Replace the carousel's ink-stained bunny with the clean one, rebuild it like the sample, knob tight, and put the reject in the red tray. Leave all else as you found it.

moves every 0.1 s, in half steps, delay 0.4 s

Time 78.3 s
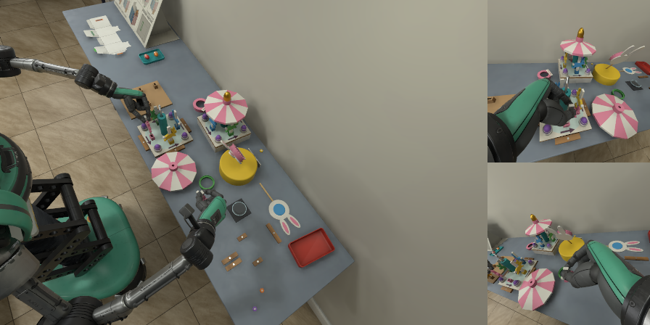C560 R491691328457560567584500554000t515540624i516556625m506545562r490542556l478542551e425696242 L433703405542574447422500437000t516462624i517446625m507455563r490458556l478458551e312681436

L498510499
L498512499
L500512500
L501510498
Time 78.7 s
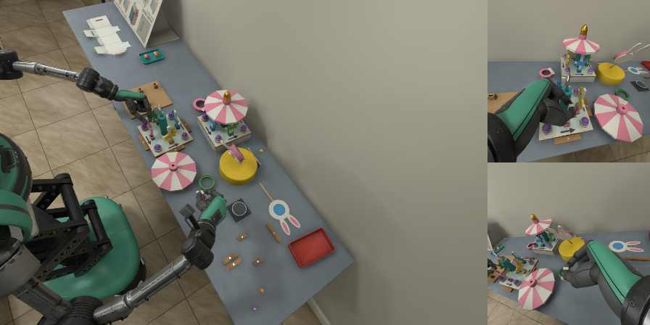C560 R491691328456560567584500555000t515540624i516556625m506545562r490542556l478542551e425696242 L434705405544574449425499434000t516462624i517446625m507455563r490458556l478458551e313684435

L501510498
L500510500
L498512499
L498510499
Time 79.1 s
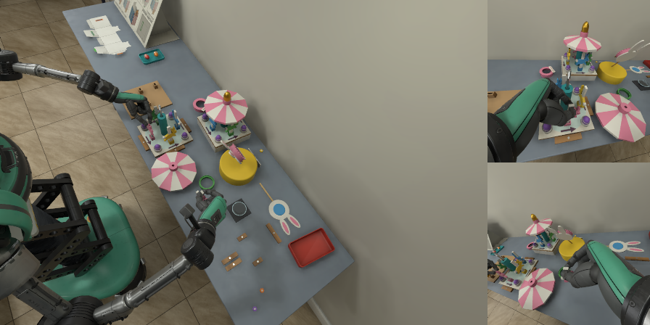C560 R491691328456560567584500555000t515540624i516556625m506545562r490542556l478542551e425696242 L434708405544574449425499434000t516462624i517446625m507455563r490458556l478458551e312685434

hold
hold
L499502502t502493498i501507498
Lt500498500i500502500
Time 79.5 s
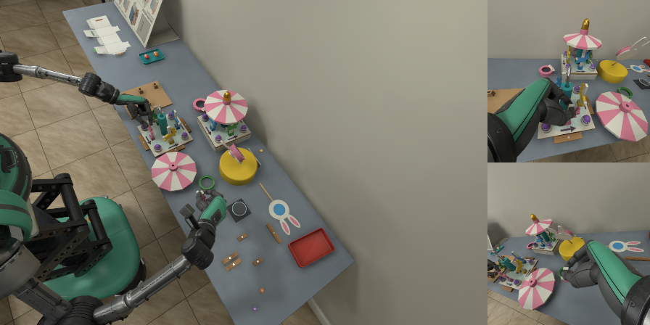C560 R491691328456560567584500555000t515540624i516556625m506545562r490542556l478542551e425696242 L434710405544574449425499434000t516462624i517446625m507455563r490458556l478458551e312685434

Lt500501500i500499500
Lt500501500i500499500
Lt500502499i500498499
Lt500502500i500498500
Lt500507500i499493500m500500502r500501502l500501501
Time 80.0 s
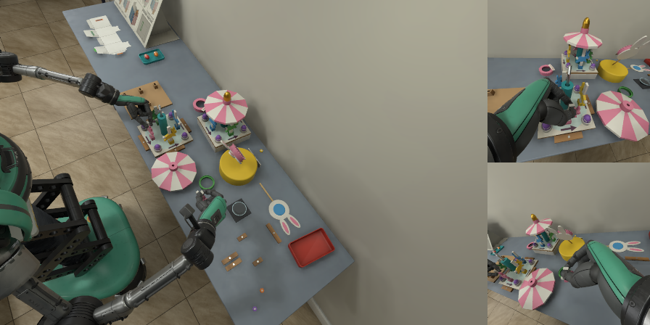C560 R491691328456560567584500555000t515540624i516556625m506545562r490542556l478542551e425696242 L434711405544574449425499434000t516462624i517445626m507455563r490458556l478458551e312685434

Lt499506500m500499504r501503503l501503503
Li498495500m500500505r500501506l501502505
Lm500501505r500501504
Lm500500504r500500503l500500502
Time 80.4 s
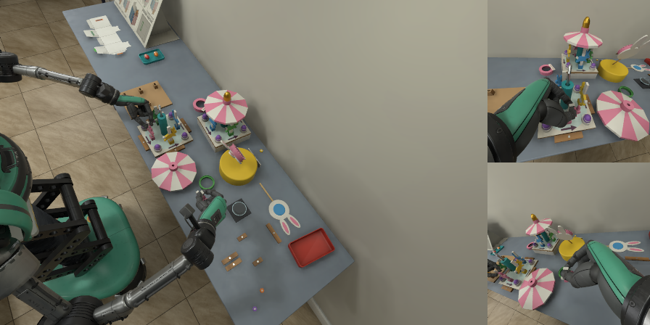C560 R491691328456560567584500555000t515540624i516556625m506545562r490542556l478542551e425696242 L434711405544574449425499434001t516465624i517442626m507455563r490458556l478458551e312685434

Lm500500502r500500502l500500503
Lm500500502r500500502
Lm499500502r500500502l500500503
L500498500r500500502
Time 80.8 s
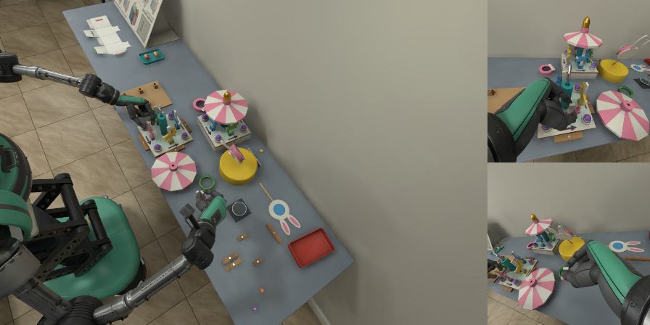C560 R491691328456560567584500555000t515540624i516556625m506545562r490542556l478542551e425696242 L434711405544574449425499434009t515470624i515436626m507455568r490460561l479461555e312685434

L500490500500498500500m500500502r500500502
L499478502498496499500
L496462503497494496500
L494444503497492496500m500501501
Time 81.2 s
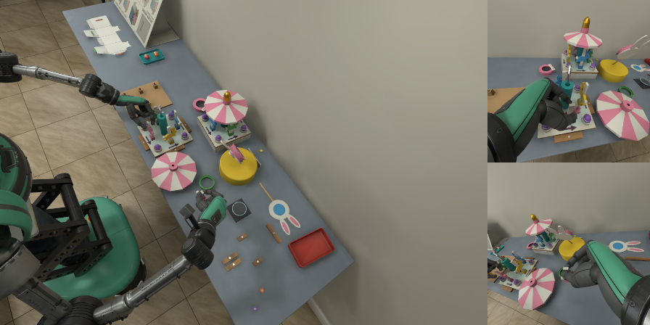C560 R491691328456560567584500555000t515540624i516556625m506545562r490542556l478542551e425696242 L434711405544574449425499434010t515470624i515436626m506456571r490460564l478461558e312685434

L494428503497490496500
L498418499496490495500t500504501i500496500
L508418486496488495500t500509501i500491500e532494509
L520430468497488496500t500514500i500486500
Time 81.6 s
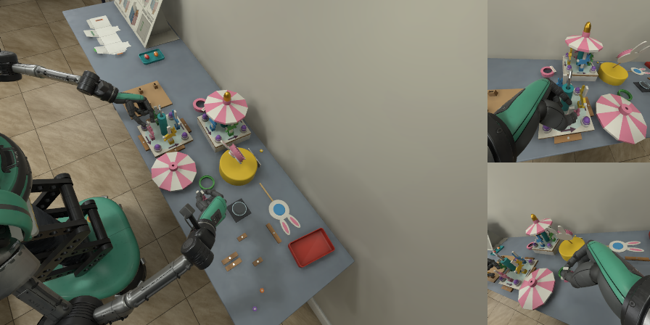C560 R491691328456560567584500555000t515540624i516556625m506545562r490542556l478542551e425696242 L434706405546573450427499432009t515470624i515436626m507456573r490460566l478461559e311684434

L541460443497490496500
L557490422496490495500
L563508416497490494500
L557520418498490495500
